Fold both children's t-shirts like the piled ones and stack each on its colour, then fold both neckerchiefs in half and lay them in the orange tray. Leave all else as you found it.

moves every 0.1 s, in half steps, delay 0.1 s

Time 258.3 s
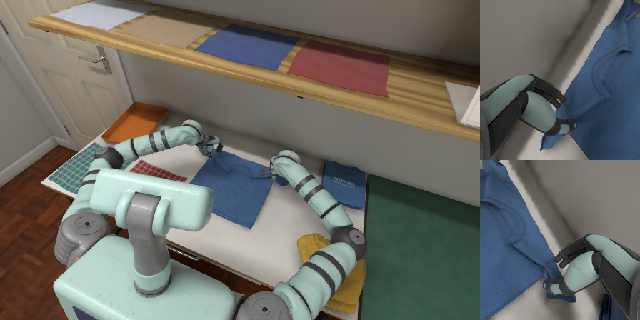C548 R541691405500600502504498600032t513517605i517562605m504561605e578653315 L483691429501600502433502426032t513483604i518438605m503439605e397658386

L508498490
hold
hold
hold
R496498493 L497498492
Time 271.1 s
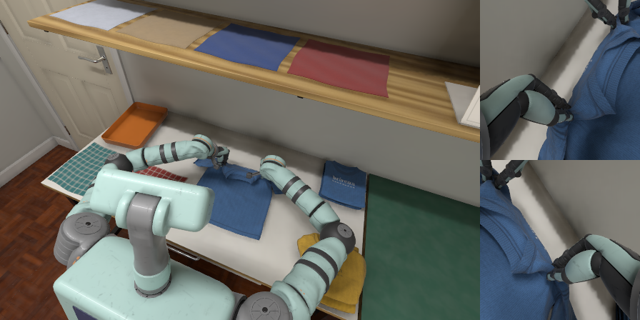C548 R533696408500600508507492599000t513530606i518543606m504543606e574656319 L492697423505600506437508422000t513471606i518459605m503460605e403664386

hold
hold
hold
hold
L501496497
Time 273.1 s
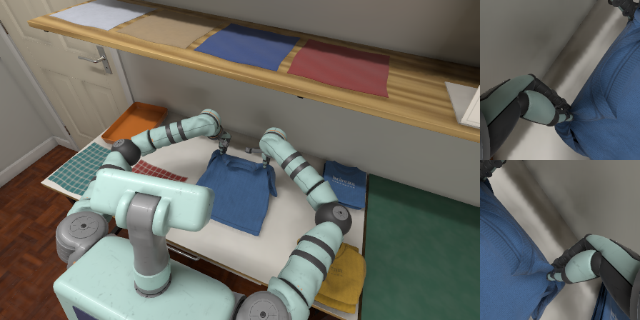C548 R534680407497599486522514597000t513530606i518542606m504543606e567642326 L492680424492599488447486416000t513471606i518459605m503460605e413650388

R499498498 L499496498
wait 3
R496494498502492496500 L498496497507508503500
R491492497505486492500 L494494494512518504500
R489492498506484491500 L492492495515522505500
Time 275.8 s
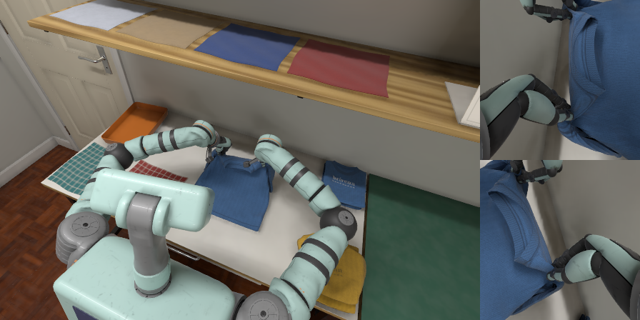C548 R532677406520598503487500599000t514530606i518542606m504543606e570644324 L491681422484595527413500450000t514470606i518458605m503461604e406655388

R521496489 L520514487
R517498489 L521518489499500498500
R515498490 L521524489496500498500
R513498491 L520528487496498498500
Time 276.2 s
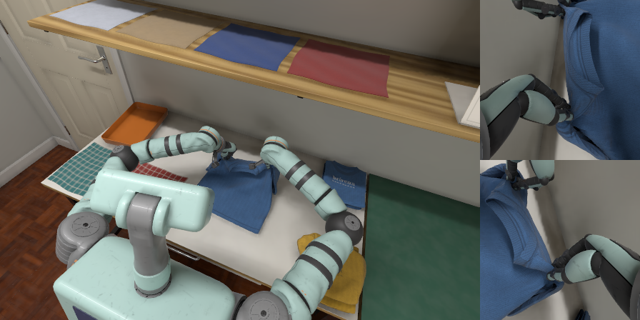C548 R536677404520598503487500599000t514530606i518542606m504543606e573644321 L496685420485596526413500450000t514470606i518458605m503461604e410657387

R513498491 L520528487498498497500
R513498491 L521526489498498497500
R512498490 L521526489496498498500
R512498490 L518526488496498498500
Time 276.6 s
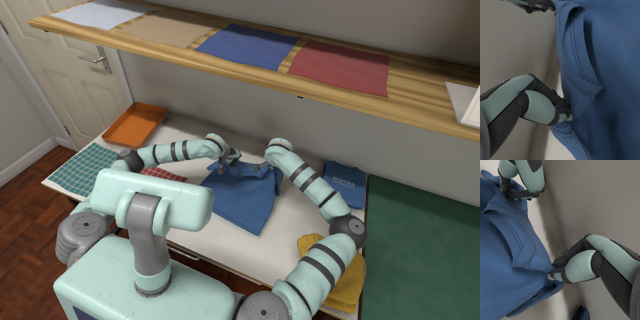C548 R539677403520598503487500599000t514530606i518543606m504543606e576644318 L501692417486596523414500448000t514470606i518458605m503461604e413661387

R512498492 L517524489496498498500
R506498494 L512514492
hold
hold
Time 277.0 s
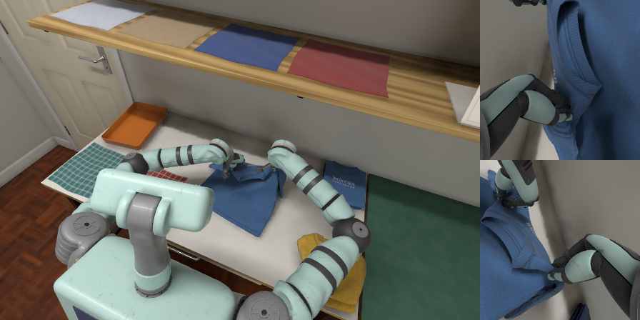C548 R541678402520598503487500599000t514530606i518543606m504543606e577644316 L504697416487597520415500447000t514470606i518458605m503461604e417664386

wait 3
L496496498
hold
R499496498
L499496498
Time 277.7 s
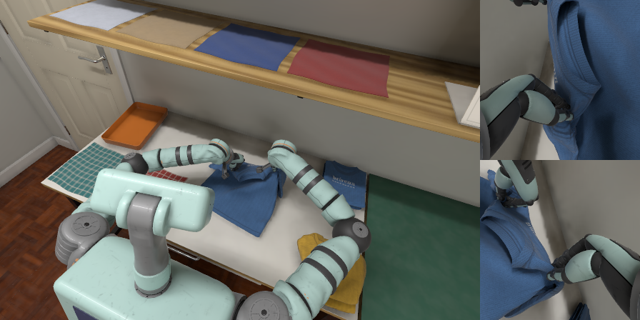C548 R541678402520598503487500599000t514530606i518543606m504543606e577644316 L504697416487597520415500448000t514470606i518458605m503461604e416664386

hold
R499498498
R494506499499498496500 L491498501499498498500
R491516497502496492500 L485498503496496498500
R487522499502494492500 L482498505496496498500
R486524500502494492500 L482500505496496498500
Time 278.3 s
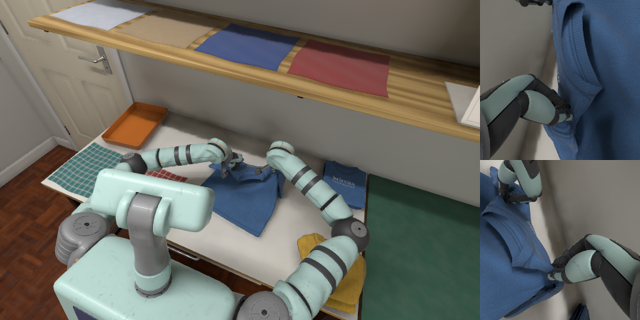C548 R541680402523597503486500599000t514530606i518543606m504543606e577645317 L502697416488597519416500446000t514470606i518458605m503461604e415664386

R482524502502496492500 L477500508496496498500
R479522504501496494500 L472500511496496498500
R476524506499496496500 L471500510496496498500
R476524506501496497500 L471500510498494497500
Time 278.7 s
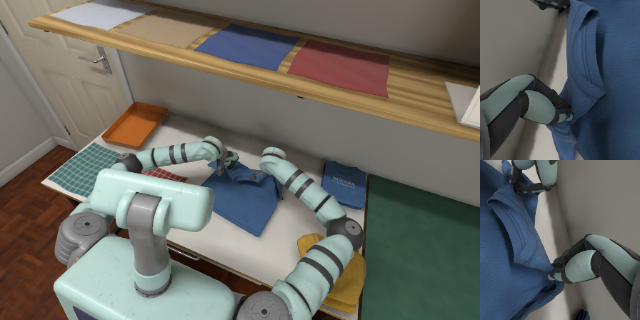C548 R537686403528596505482500598000t514530606i518543606m504543606e575649319 L498698418489598515417500444000t514470606i518458605m503461604e411665386

R477522505 L472500509496494498500
R481520503499502503500 L475500509496494498500
R481520503499504506500 L477500508496494498500
R482520505500502507500 L477500508495494496500
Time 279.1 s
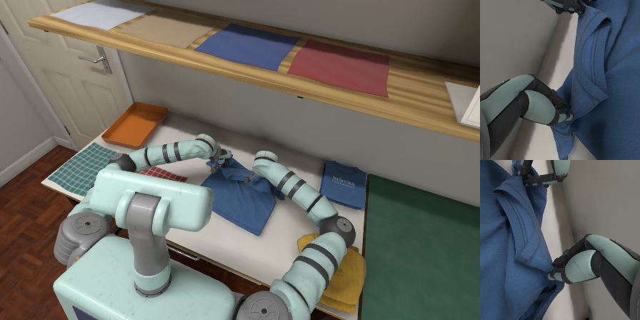C548 R532692404529596505481501598000t514531606i518543606m504543606e572652322 L492698421491599512420500440000t514470606i518458605m503461604e405665386

R480520506500502507500 L477500508495494496500
R482518505 L478500507496494498500
R489510502499502503500 L485500503
L494498499
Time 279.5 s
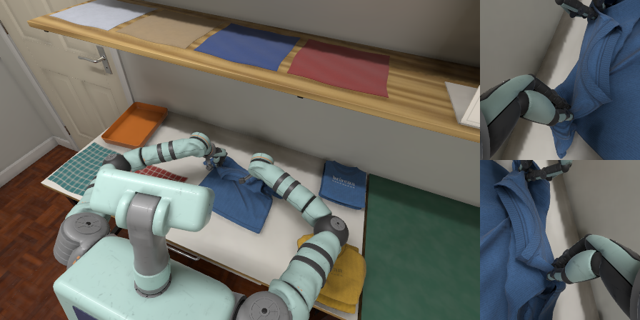C548 R528697406525597504483500599000t514530606i518543606m504543606e569655324 L487699423493599508423500436000t514470606i518458605m503461604e401665385

hold
hold
hold
R504506499500504507500 L503504501498498497500
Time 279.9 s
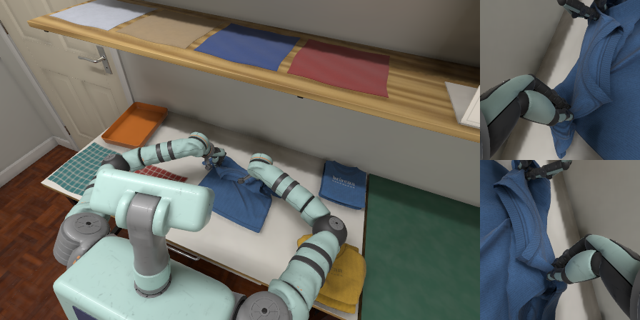C548 R528697406524597503484500599000t514530606i518543606m504543606e569656324 L486699423493599508423499436000t514470606i518458605m503461604e400665385

R510514501499508513500 L506510501497494495500
R516518502500508514500 L508512502495492496500
R516516502501508516500 L510512501495494496500
R514516500498508516500 L509514499497494495500
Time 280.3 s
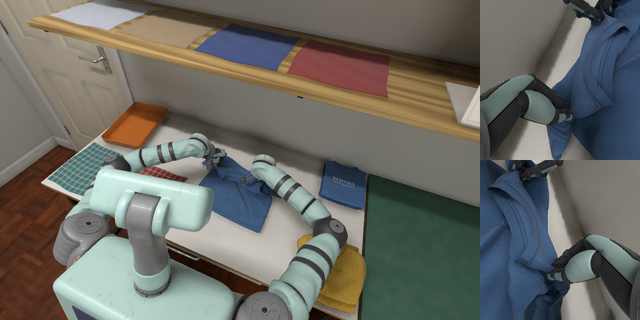C548 R530701407514599502489500599000t514530606i518543606m504543606e570659322 L488702424495600504426500433000t514470606i518458605m503461604e402668385

R513516501498510516500 L507514500496492493500
R513518501498510516500 L507512500494494494500
R513516501500508514500t506546472 L507512500495494496500
R507508500501504509500
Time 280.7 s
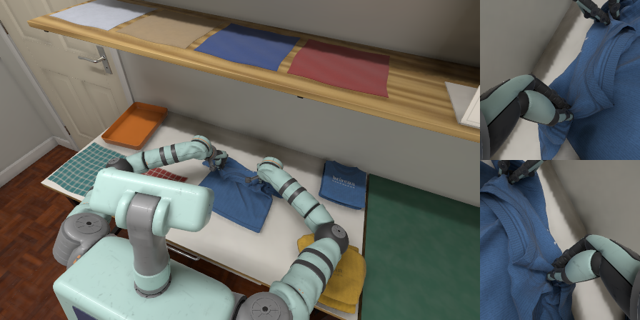C548 R532705408504600500495500600000t514530606i518543606m504543606e571661321 L490705424499600501429500430000t514470606i518458605m503461604e403669384

hold
hold
hold
Rt506545472i496472483m501486491
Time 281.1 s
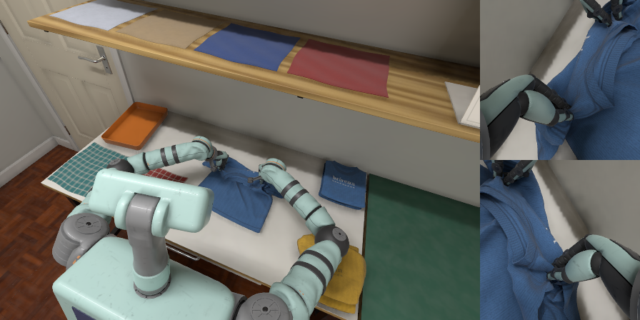C548 R533706408500600500497500600000t514531606i518543606m504543606e572663320 L490706424500600500430500428000t514470606i518458605m503461604e403670384

Rt503534482i498482490m500493495
Rt500508495i499501498m500507498
Rt499489498i500516500m500516500
Rt500485499i500518500m500516501
Rt500483500i500517499m500513501
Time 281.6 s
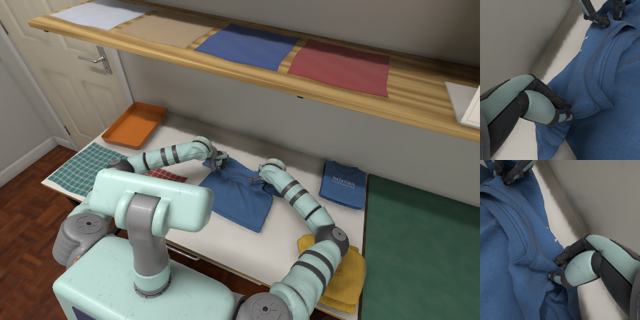C548 R533707408500600500497500600012t513528604i518552606m503553605e572663320 L490706424500600500430500428000t514470606i518458605m503461604e403670384

Rt500492500i500507499m500506500
Rt500498500i500501500
Rt500501500
Ri500498500m500499500
hold
Ri500499500
hold
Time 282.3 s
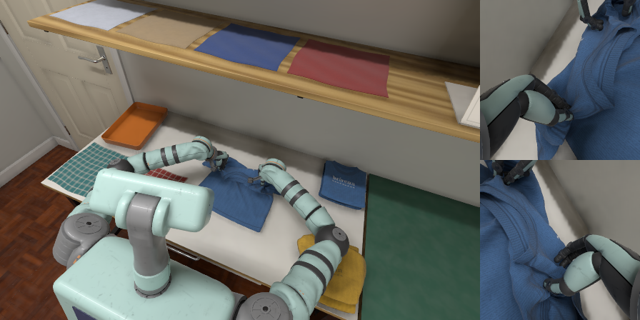C548 R533707408500600500497500600030t513518604i518561605m503560605e572663320 L490706424500600500430500428000t514470606i518458605m503461604e403670384

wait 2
R501490497
R501482497
R499480498
R499480498
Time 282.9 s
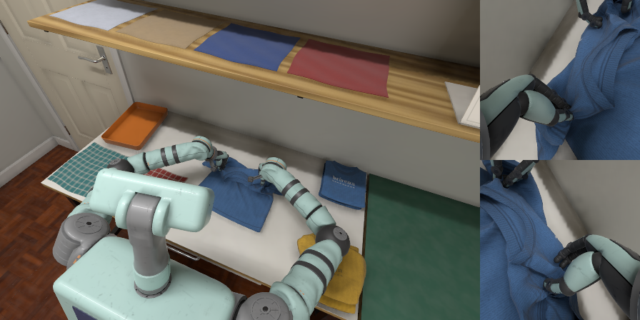C548 R533704408500600500497500600030t513518604i518561605m503560605e572662320 L490706424500600500430500428000t514470606i518458605m503461604e403670384

R501480497
R501480497
R499478498
R497478495
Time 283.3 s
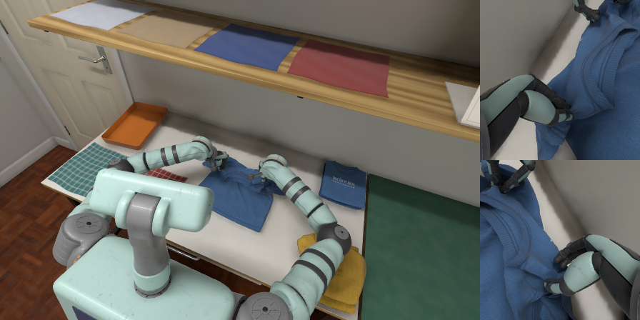C548 R533701408500600500497500600030t513518604i518561605m503560605e572660320 L490706424500600500430500428000t514470606i518458605m503461604e403670384

R485476477500498500500e507484496
R470472455500496500500
R464470445500494500500
R464472445498494501500
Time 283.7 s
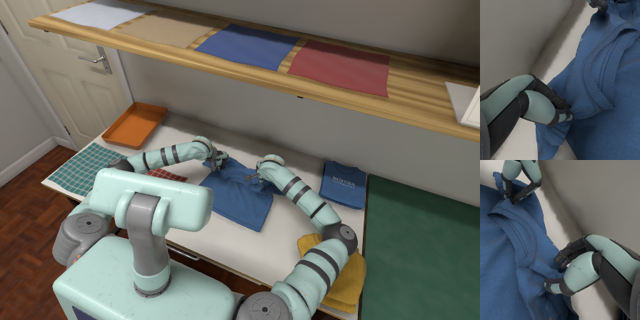C548 R527695400500600501494499600030t513518604i518561605m503560605e575655318 L490706424500600500430500428000t514470606i518458605m503461604e403670384

R465472446498494501500
R462476446499494498500
R454490444499494498500
R447504444498494501500
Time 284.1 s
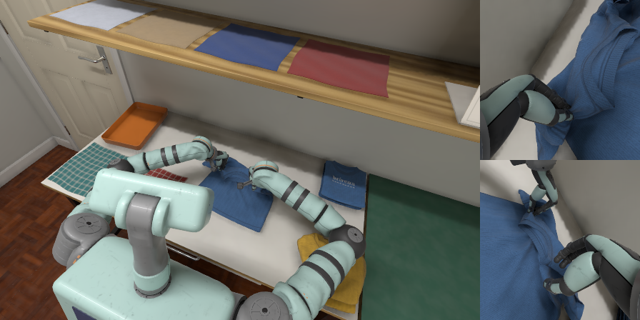C548 R520691389501600501491499600030t513518604i518561605m503560605e577653316 L490706424500600500430500428000t514470606i518458605m503461604e403670384

R445510445498494501500
R445512445498494501500
R445512445498492501500
R448512450
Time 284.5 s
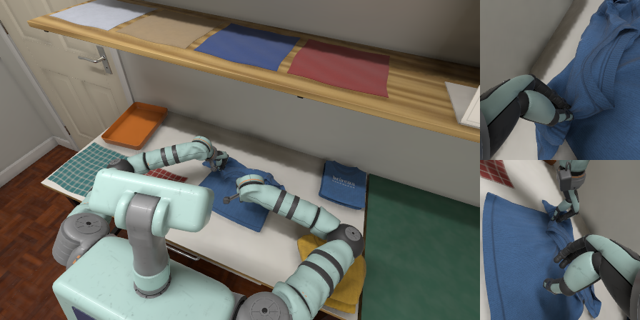C548 R507694376500600500485500599030t513518604i518561605m503560605e576654317 L490706424500600500430500428000t514470606i518458605m503461604e403670384

R469506468500496500500
hold
R499498498
hold
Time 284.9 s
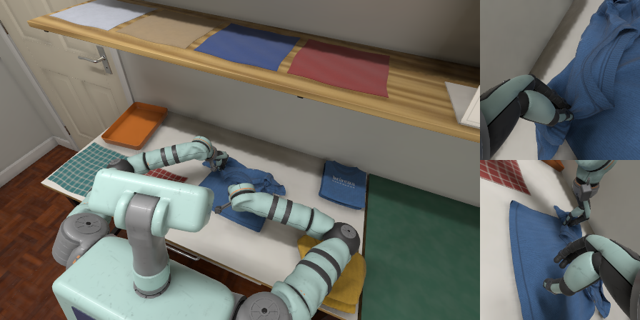C548 R503695372500600500483500599030t513518604i518561605m503560605e575654318 L490706424500600500430500428000t514470606i518458605m503461604e403670384

R497500499
R488510503500504500500
R478524507500506500500
R474530508500506500500
